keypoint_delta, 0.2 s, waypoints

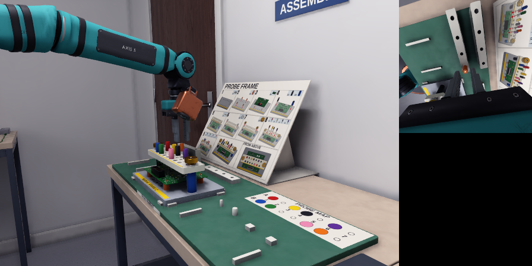R -62 167 966, 0 100 0, 88 0 47, 23. Camera 265, -1 16 99, 100 3 0

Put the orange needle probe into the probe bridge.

R500517500500500500500500500
